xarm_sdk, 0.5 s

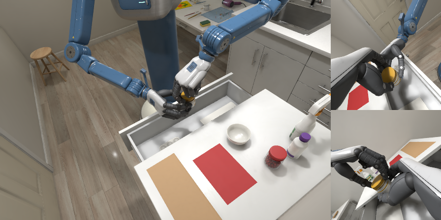R 558 337 268, -33 93 -17, 94 33 1, 57, tips 21 27 177, 30 105 178, 5 106 178, -18 99 173, -39 101 155. L 559 349 308, -1 2 -100, -65 76 2, 54, tips 23 -28 176, 34 -105 178, 9 -102 177, -15 -61 79, -31 -59 72. Camera 1196 475 945, -62 -25 -74, -24 96 -12
right.set_servo_cartesian([558.4, 337.3, 268.1, 178.2, -80.3, 111.2])
right.set_gripper_position(358)
right.move_thumb(20.5, 26.7, 176.6)
right.move_index(29.6, 105.2, 178.3)
right.move_middle(5.3, 105.5, 177.9)
right.move_ring(-17.5, 98.7, 172.6)
right.move_little(-39.3, 101.4, 155.4)
left.set_servo_cartesian([558.5, 348.6, 307.8, 178.9, 0.3, -139.2])
left.set_gripper_position(340)
left.move_thumb(22.6, -28.1, 176.2)
left.move_index(33.8, -105.4, 178.3)
left.move_middle(8.7, -102.4, 177.1)
left.move_ring(-14.7, -61.0, 79.3)
left.move_little(-31.3, -59.3, 72.2)

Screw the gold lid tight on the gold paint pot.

right.set_servo_cartesian([559.4, 336.7, 269.0, 178.8, -80.3, 110.7])
right.set_gripper_position(266)
right.move_thumb(23.6, 58.1, 169.5)
right.move_index(28.9, 86.2, 174.5)
right.move_middle(5.7, 94.4, 175.0)
right.move_ring(-17.6, 98.7, 172.7)
right.move_little(-39.2, 101.7, 155.4)
left.set_servo_cartesian([558.5, 346.2, 307.3, 179.2, 0.0, -181.3])
left.set_gripper_position(248)
left.move_thumb(25.6, -59.3, 169.1)
left.move_index(31.8, -88.1, 175.0)
left.move_middle(8.3, -88.5, 172.5)
left.move_ring(-15.1, -61.5, 78.9)
left.move_little(-30.5, -59.2, 72.1)
